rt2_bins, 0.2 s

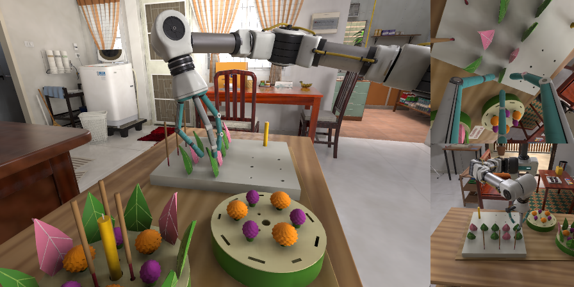R 625 -63 889, -31 -1 -95, -95 -4 31, 41, tips 0 -27 199, 24 13 199, -24 14 200. Camera 490 442 1105, 22 -91 -35, -97 -23 0

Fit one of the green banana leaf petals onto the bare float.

0 128 128 128 128 128 128 194 128 128 128 128 128 128 128 128 128
